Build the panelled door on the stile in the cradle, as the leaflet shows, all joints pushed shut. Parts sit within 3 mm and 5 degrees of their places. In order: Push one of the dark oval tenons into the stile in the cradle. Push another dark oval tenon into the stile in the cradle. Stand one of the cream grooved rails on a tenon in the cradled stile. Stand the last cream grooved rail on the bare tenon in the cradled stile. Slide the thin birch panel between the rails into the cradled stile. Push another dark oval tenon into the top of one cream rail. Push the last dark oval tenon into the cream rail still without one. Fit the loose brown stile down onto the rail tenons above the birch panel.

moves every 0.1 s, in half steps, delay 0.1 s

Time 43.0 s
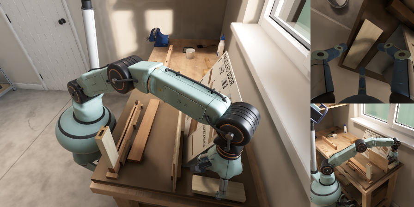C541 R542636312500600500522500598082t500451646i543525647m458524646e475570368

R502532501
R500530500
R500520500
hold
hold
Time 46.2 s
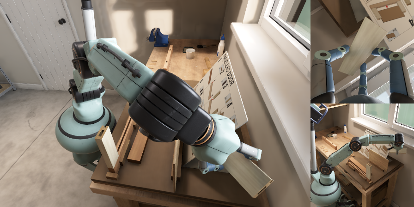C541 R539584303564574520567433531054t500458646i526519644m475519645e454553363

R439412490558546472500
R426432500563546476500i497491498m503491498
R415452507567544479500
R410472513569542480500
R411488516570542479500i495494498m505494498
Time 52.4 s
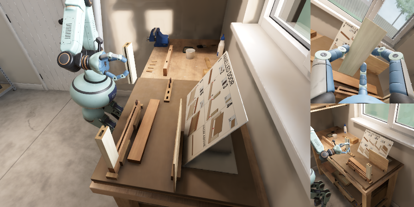C541 R468584404598500480480500402054t500458647i526518645m475518645e411528485

R500608497
R500582500
R500556500
R500526500
R500508500
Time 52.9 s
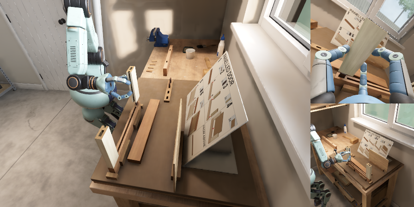C541 R468606403598500481481500402054t500458647i525520645m475519645e413536467

hold
Rt500513497i496492498m504492498
hold
R500502500500498500500
R499506502502496501500
R498510499
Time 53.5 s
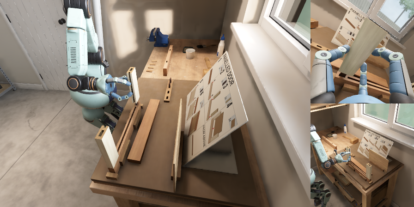C541 R468607403598501482482500402054t500458646i525519645m475519645e413536466

R500510500
R500514500
R500516500
R500510500
Ri497491498
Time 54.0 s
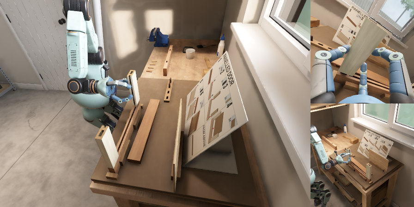C541 R467611403598501482482501402054t500458646i525519645m475519645e413538463

hold
hold
R500508500
R499516502
R499518502
R502514501t500510499i497494499m503494499
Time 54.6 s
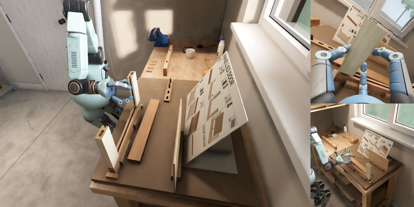C541 R467612404598501482482501402054t500458646i525519645m475519645e413539462

Rt500503500i499498500m501498500
R500502500t500499500i501501500m499500500
Rt500497500i503502500m497501500
Rt500495500i504502500m495502500
Rt500488499i517507501m482507501
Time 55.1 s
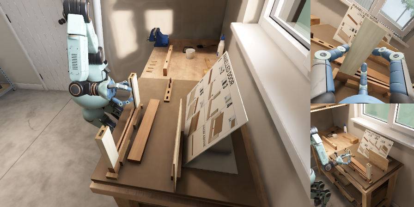C541 R467614404598501482482501402058t500455647i527521645m474521645e413540461

Rt500492499i515505501m481506501
Rt500498500i512503501m487504501
hold
Ri503500500m499499500
hold
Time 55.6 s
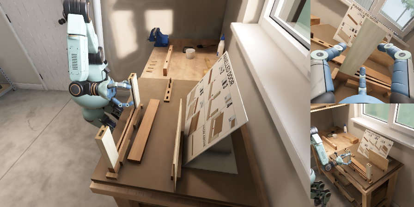C541 R468614404598501482482501402085t500449647i543525646m456526646e413540461

hold
R476500504
R451498510t500506500i495497501m505497501
R440486511499496504500t500512500i489494501m511494501
R439470510495490509500t500512500i490494500
R447442509488482516500t500512500i489494500m510494500
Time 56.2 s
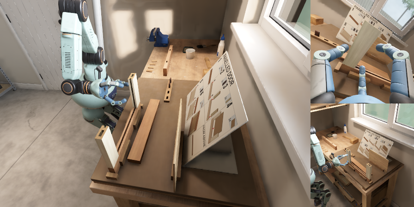C541 R457612406599503484484500401070t500457647i538522647m463522647e409538462

R457418507479474524500t500503499i497498499m503498499
R475408506471468530500t500506498i492495498m508495498
R495408506468466534500t500502500i498499500m502499500
R524420509470462535500t500506500i494496499m506496499
R548438513473458535500t500502501i499499501m501499501
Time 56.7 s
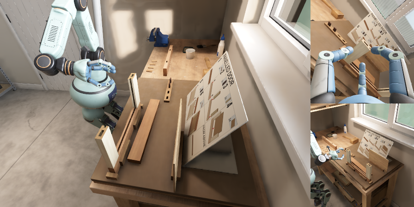C541 R450591408596528508514476404050t500466646i529517646m471517646e406530476

R567452515474454536500t500502499i496497499m505497499
R579466516476454537500t500500501i501501501m499501501
R589474517475454539500
R595482519473456537500t500499501
R601488521472458536500
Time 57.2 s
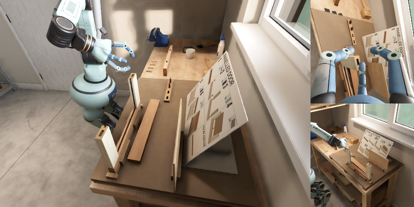C541 R470581413569564534563470428047t500469647i527516647m473516647e413530478

R608492521469460536500
R617496523465462538500
R620502526462466536500
R623510528458472533500
R621518527458478531500
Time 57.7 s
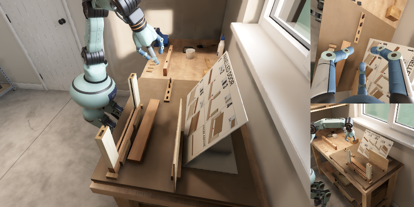C541 R500581420528592526592482466048t500468647i528516647m472516647e430539473

R608530524462484526500
R584540520470492522500
R550540511481498518500
R525536504487500513500
R508522499494500508500
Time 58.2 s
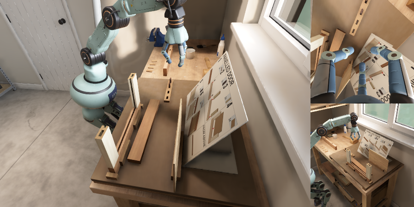C541 R521591424504600501598496479048t500468647i528516647m472516647e451552473

hold
hold
hold
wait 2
B500498500
B501495500
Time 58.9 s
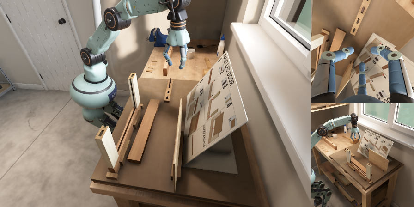C541 R522593424502600500598498479048t500468647i528516647m472516647e453554473

B501491500
B501487500
B501483500
B502479500
B502477500
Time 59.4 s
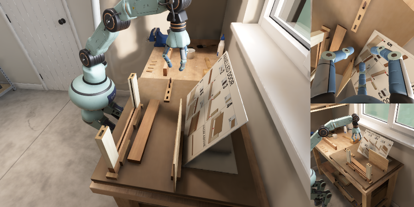C541 R521592419502600500598498479048t500468647i528516647m472516647e452554468

B503474501
B503471501
R500500500 B503468500
B503466500
B503465500
